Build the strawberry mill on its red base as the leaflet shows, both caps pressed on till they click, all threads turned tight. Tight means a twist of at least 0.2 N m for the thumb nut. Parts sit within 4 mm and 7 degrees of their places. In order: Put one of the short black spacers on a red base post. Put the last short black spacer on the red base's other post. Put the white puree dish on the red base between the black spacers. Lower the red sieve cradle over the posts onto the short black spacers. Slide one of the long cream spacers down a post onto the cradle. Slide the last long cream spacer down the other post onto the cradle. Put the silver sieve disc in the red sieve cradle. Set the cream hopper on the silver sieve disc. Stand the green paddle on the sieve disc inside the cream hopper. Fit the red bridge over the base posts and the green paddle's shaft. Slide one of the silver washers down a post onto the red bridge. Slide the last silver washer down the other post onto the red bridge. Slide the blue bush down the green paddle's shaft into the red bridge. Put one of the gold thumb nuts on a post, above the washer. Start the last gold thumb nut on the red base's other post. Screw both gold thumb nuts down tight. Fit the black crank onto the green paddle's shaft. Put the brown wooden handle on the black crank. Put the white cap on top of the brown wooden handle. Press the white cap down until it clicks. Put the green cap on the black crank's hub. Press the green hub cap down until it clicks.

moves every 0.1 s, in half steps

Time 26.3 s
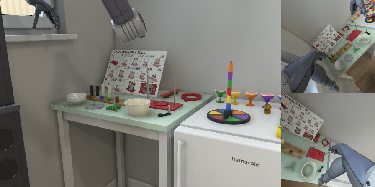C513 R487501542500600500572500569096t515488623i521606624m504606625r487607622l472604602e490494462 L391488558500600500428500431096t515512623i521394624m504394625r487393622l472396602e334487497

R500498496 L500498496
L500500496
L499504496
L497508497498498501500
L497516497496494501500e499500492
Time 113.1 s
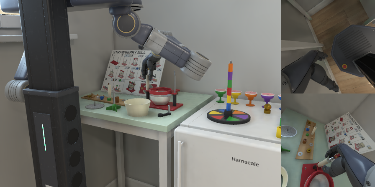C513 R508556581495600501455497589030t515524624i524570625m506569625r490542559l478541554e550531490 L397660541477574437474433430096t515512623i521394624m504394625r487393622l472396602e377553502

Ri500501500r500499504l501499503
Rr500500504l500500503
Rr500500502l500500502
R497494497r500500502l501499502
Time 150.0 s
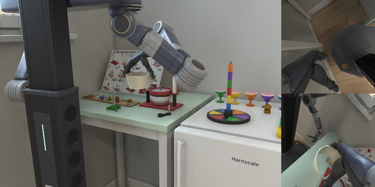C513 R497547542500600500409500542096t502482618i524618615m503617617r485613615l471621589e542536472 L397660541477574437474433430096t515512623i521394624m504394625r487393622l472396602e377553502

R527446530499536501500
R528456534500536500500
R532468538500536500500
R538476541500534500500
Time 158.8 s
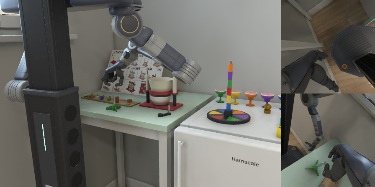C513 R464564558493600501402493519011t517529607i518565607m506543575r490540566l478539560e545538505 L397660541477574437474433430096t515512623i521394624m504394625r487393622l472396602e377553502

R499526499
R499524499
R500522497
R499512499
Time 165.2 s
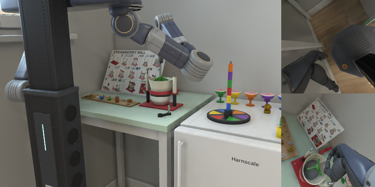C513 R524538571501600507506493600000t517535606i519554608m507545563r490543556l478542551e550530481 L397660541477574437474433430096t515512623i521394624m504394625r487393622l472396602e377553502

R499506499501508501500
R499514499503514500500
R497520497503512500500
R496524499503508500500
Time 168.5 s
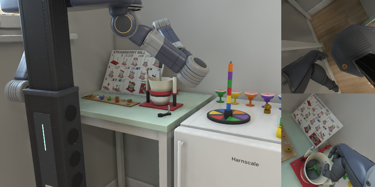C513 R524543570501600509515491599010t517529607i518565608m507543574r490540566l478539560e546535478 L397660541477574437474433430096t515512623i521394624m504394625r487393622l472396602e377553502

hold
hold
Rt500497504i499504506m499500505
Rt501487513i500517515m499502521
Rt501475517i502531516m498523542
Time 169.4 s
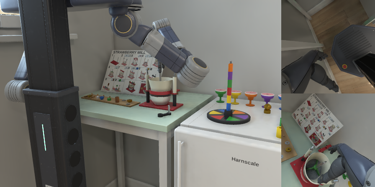C513 R524543570501600509515491599096t516490624i523605624m506601626r490540566l478539560e546535478 L397660541477574437474433430096t515512623i521394624m504394625r487393622l472396602e377553502

hold
hold
Rt500499500m500501500
hold
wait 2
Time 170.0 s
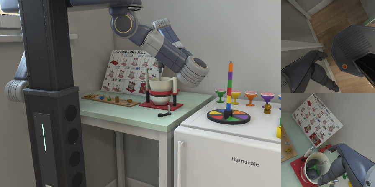C513 R524543570501600509515491599096t515487623i523606624m506606626r490540566l478539560e546535478 L397660541477574437474433430096t515512623i521394624m504394625r487393622l472396602e377553502

R501468504499492499500t500509502i500496501m500496500
R507442513499482499500t500517502i500488501m500488500
R514454531497472500500i500487501
R521480550497466500500t500511500i501489500m500489500
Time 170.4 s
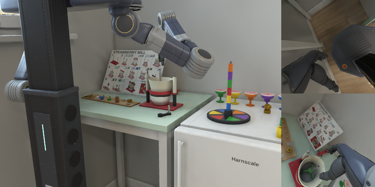C513 R527534575500600507498493600075t515503625i523593626m506595626r490540566l478539560e551528484 L397660541477574437474433430096t515512623i521394624m504394625r487393622l472396602e377553502

R531504562499464499500t500509500i501490500m500488500
R533522568499464499500t500510500i500490500m500488500e511486543
R535534572497464497500t500510500i500489500m500488500
R538544575497464497500t500503500i500499500m500499500
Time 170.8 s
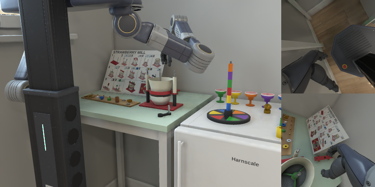C513 R535540591500600505471495595051t515515625i524580626m506580626r490540566l478539560e554524495 L397660541476574437474433430096t515512623i521394624m504394625r487393622l472396602e377553502

R538552578499464499500t501515497i499494499m500493498r500500498l501501498
R536556577499464499500t500502500i500497500m500496500r500500501l501500500
R532560575499466499500t501511498i499491499m500491499r500500499l500500499
R528564574499466499500t500495501i500499500m500500501r500500501l500500501
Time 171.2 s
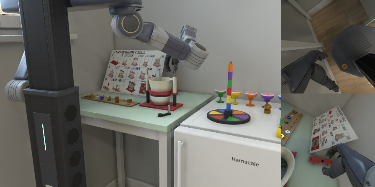C513 R542553608498600502446497584036t516523624i523574625m506574625r490540565l479539559e553523511 L397660541476574437474433430096t515512623i521394624m504394625r487393622l472396602e377553502

R522568568497464497500
R514574562497466497500e472480592
R501576552500470497500e465488585
R491578540500472497500e457494576
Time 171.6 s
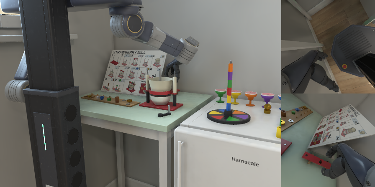C513 R544570622499600500426499568044t515517625i523576625m506577626r490540566l479539559e547520531 L397660541476574437474433430096t515512623i521394624m504394625r487393622l472396602e377553502

R483566522500480497500e466498556
R482548510500488497500e476504530
R490532501500494500500
R496520499
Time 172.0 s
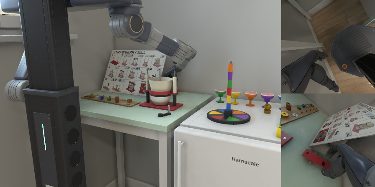C513 R542580624499600499421500561044t515517625i523576625m506577626r490540566l479539559e541520539 L397660541477574437474433430096t515512623i521394624m504394625r487393622l472396602e377553502

hold
R500502497
hold
hold
hold
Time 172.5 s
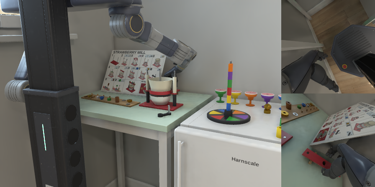C513 R542581624499600500421500561044t515517625i523576625m506577626r490540566l479539559e540521540 L397660541477574437474433430096t515512623i521394624m504394625r487393622l472396602e377553502

R500510500501500499500
R500520500500500497500
R499522499
R499518499
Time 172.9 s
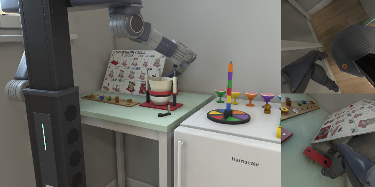C513 R542584624500600499421501561044t515517625i523576625m506577626r490540566l479539559e539522541 L397660541477574437474433430096t515512623i521394624m504394625r487393622l472396602e377553502

R499510499
hold
hold
Rt500505500i500496500m500495500
Rt500506500
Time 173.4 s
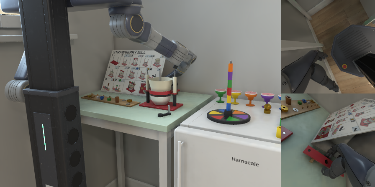C513 R542586624500600499421501561043t515518625i523576625m506576626r490540566l479539559e538522541 L397660541477574437474433430096t515512623i521394624m504394625r487393622l472396602e377553502

Ri500495500m500494500
Rt500505500i500496500m500494500
Rt500505500i500496500m500494500
Ri500496500m500494500
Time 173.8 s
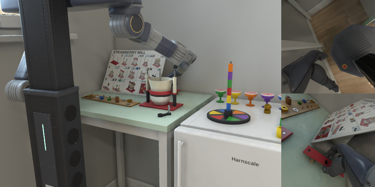C513 R542586624500600499421501561028t516525625i523569625m506568626r490540566l479539559e538522541 L397660541477574437474433430096t515512623i521394624m504394625r487393622l472396602e377553502

Ri500496500m500499499
Rt499500499i500495500m500500499
Rt500506499i500499500m500496499
Rt501514497i500496499m500492498r500500498l500500498
Rt502523494i499492498m500489497r500500497l501500497
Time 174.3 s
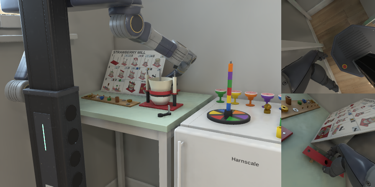C513 R542586624500600499421501561027t515525625i523567626m506567625r490540566l479539559e538522541 L397660541477574437474433430096t515512623i521394624m504394625r487393622l472396602e377553502

Rt502523493i499490497m500489496
Rt502523493i499489497m499487496r500500497l501501497
R499488499m499487495r500500497
R500474497l500500498
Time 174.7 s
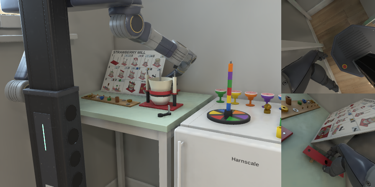C513 R542585624500600499421501561025t516527625i524567625m506566626r490540562l479540555e538522541 L397660541477574437474433430096t515512623i521394624m504394625r487393622l472396602e377553502

R504456493501504499500r500500497l500500498
R507440484501512499500
R513426473500522500500r500501497l500501498
R516418462499530501500e543496435
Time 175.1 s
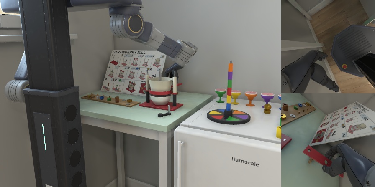C513 R544573621501600500427501568025t516527625i524566625m506566626r490540559l479540553e545522532 L397660541477574437474433430096t515512623i521394624m504394625r487393622l472396602e377553502

R510420456500534500500e542496428
R500428455500536500500r500501498l500501499e533498428
R490436453501536501500e525500434
R486440452501536501500
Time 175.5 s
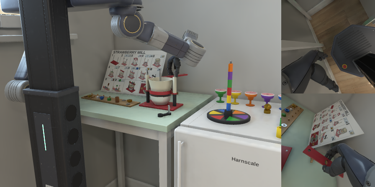C513 R546559613501600500445501584025t516527625i524566625m506566626r490541557l478541552e553521516 L397660540477574437474433430096t515512623i521394624m504394625r487393622l472396602e377553502

R482446450499536501500r499502499l500500499
R479450450499536501500
R476452450500536500500
R472456449500536500500
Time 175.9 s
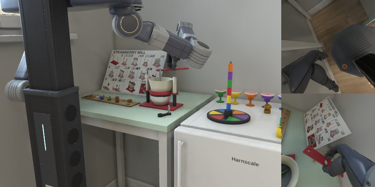C513 R542546601501600500474500596025t516527625i524566625m506566626r489543556l478542551e555522504 L397660541477574437474433430096t515512623i521394624m504394625r487393622l472396602e377553502

R469460449499536501500e507490462
R468462447499536501500e507486468
R466462449500536500500e506488475
R466466449500536500500e506488480
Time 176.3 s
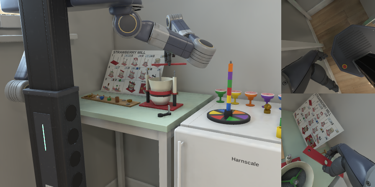C513 R535538589501600500501500600025t516527625i524566625m506566626r489543556l478542551e556520496 L397660541477574437474433430096t515512623i521394624m504394625r487393622l472396602e377553502

R468468450499536501500
R469470452499536501500
R469474452499536501500
R471480453499536501500
